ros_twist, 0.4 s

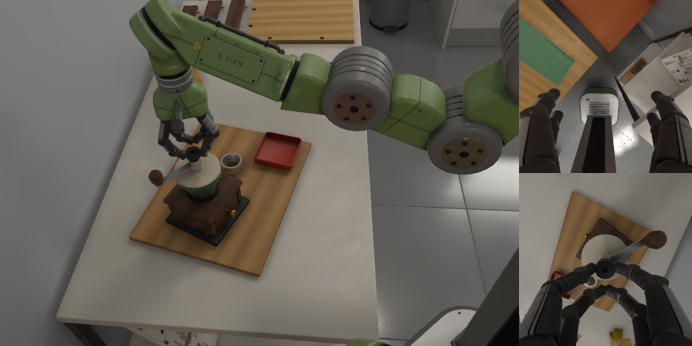R 414 -607 207, -1 0 -100, 86 -51 -1, 23, tips 19 -19 147, 18 19 146, -18 5 145, -18 -6 145. L 512 -57 146, 0 0 -100, 0 -100 0, 126, tips 18 74 147, 18 -74 147, -18 -74 147, -18 74 147. Base. Camera 644 -6 832, -35 -56 -76, -80 59 -7

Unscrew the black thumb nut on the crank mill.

right_twist: {linear: {x: 0.037, y: 0.001, z: 0.000}, angular: {x: 0.00, y: 0.01, z: 2.24}}
right_gripper: {position: 0.007}
right_thumb: {thumb_x: 0.001, thumb_y: 0.021, thumb_z: -0.013}
right_index: {index_x: 0.000, index_y: -0.028, index_z: -0.018}
right_middle: {middle_x: 0.000, middle_y: -0.028, middle_z: -0.023}
right_ring: {ring_x: 0.000, ring_y: 0.026, ring_z: -0.021}
left_twist: {linear: {x: 0.000, y: 0.000, z: 0.000}, angular: {x: 0.00, y: 0.00, z: 0.00}}
left_gripper: {position: 0.126}
left_thumb: {thumb_x: 0.000, thumb_y: 0.000, thumb_z: 0.000}
left_index: {index_x: 0.000, index_y: 0.000, index_z: 0.000}
left_middle: {middle_x: 0.000, middle_y: 0.000, middle_z: 0.000}
left_ring: {ring_x: 0.000, ring_y: 0.000, ring_z: 0.000}
cmd_vel: {linear: {x: 0.000, y: 0.000}, angular: {z: 0.000}}
